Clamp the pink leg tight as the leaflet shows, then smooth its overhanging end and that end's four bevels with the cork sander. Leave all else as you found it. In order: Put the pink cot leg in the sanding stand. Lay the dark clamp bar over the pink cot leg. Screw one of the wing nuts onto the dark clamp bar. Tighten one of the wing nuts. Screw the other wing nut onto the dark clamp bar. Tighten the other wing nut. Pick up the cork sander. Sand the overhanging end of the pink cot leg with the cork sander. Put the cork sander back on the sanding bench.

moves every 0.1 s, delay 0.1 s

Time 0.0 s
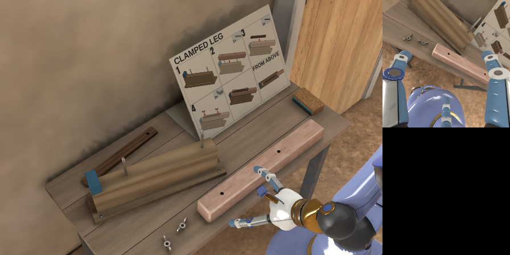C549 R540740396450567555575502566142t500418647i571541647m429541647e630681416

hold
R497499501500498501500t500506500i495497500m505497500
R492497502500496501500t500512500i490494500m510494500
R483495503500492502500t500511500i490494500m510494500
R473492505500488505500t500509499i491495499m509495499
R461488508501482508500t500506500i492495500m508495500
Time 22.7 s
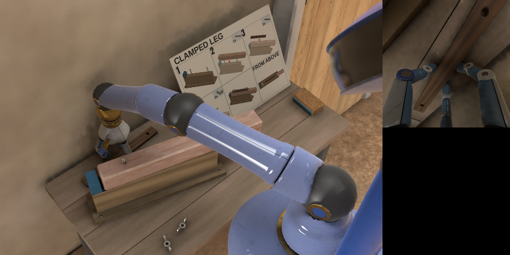C549 R441784467500600500426500567043t500471648i525516648m475516647e497686420

R500500500t500512495i487491493m512491494
Rt500514495i488490494m512491494
Rt500516494i490489495m510490495
Rt500517494i495490497m505490497
Rt500515494i493491496m507491496
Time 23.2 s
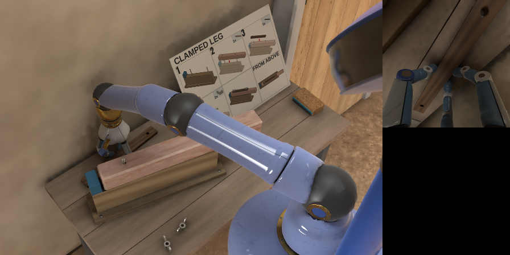C549 R441784467500600500426500567030t500471647i515513644m485514643e497686420

Ri493491496
hold
hold
R501496500
R501490499
R502480498
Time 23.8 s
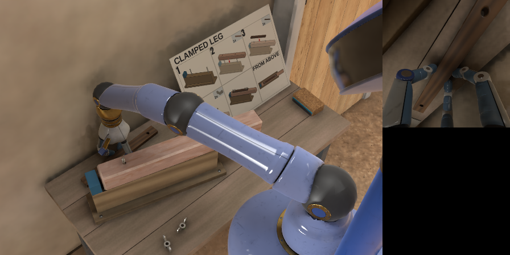C549 R441782467500600500426500567030t500471647i514514643m485513643e497684419

R503469498500501500500
R508460496500503500500
R512454493500504500500
R515451490499504499500
R517449489499505499500
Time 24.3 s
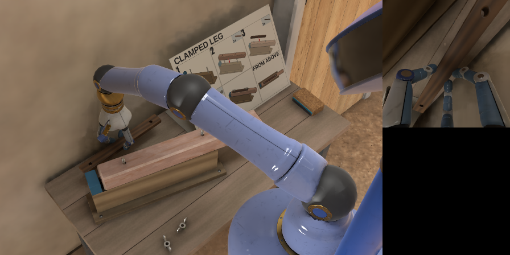C549 R446760464500600500430500571029t500471647i514513643m486513643e501664414

R520448488499506499500
R524448486499507499500
R526452484499508498500
R527456482498509498500
R532461480498510498500i496490497m505491497
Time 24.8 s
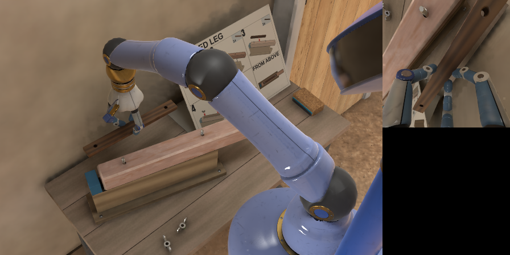C549 R459734456500600499440501580029t500471647i514513643m486513643e513640404

R535469479498510498500
R535483479499510498500
R532497480499510498500e518481482
R526510484499508498500i494491496m505492496
R518518489499506499500
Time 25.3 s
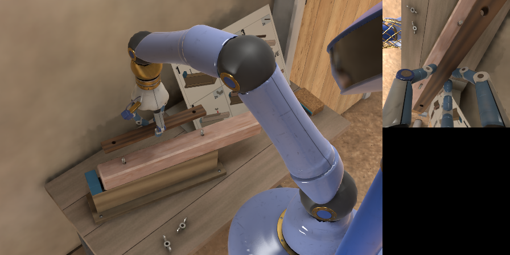C549 R476728445501600497455503589029t500471647i514513644m486513643e524627395

R509517495
R503510499
R500504500
R500501500
hold
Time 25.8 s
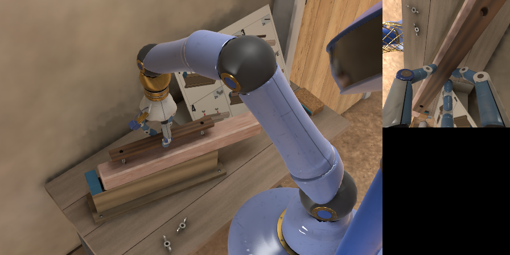C549 R479733444502600497458504590029t500471647i514513644m486513643e524627395

hold
R500501500
R501503500
R501505500499500500500
R501505500499500501500
R500505500
R500505500
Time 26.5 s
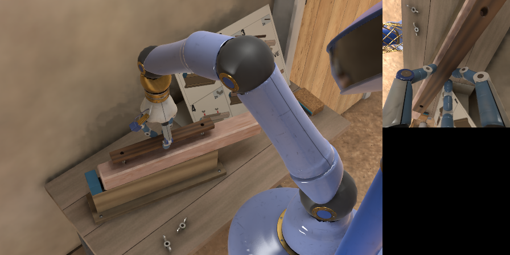C549 R479736444501600496457504590029t500471647i514513643m486513643e523628396

R500505500
R501505500
R501505500
R500505500
R500505500
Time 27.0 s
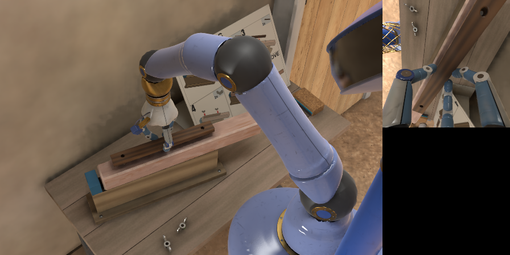C549 R479739444501600496457504590029t500471647i514513643m486513643e522629397

R500505500
R500505500
R500505500
R500505500
R500504500
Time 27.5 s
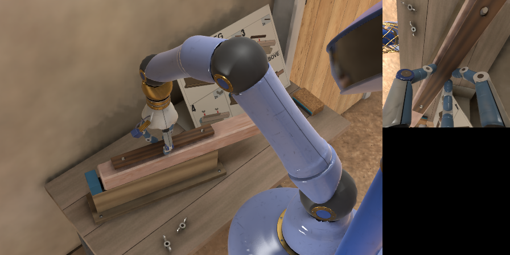C549 R479742444501600496457504590029t500471647i514513643m486513643e521630397

R500503500
R500503500
R500500500
R500499500
hold
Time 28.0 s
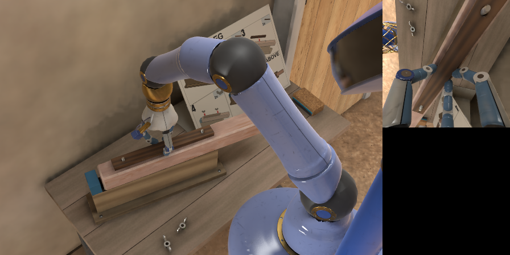C549 R479743444501600496457504590029t500471647i513513643m487513643e520631398

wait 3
Ri494493496m505493497
Rt500513496i497494498m502495499
Rt500503498i507500501m493501502
Rt500492500i517506503m483506503
Rt500489500i520508503m481508503
Rt500489500i518505502m482505502
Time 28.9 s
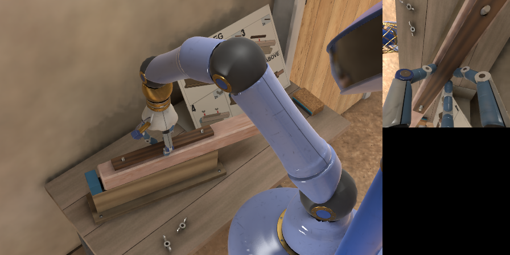C549 R479743444501600496457504590044t500467646i523517645m478517645e520631398

Rt500495500i509502501m486504502
Rt500499500i503500500m488502501
Rm490503501
hold
Rm502499500
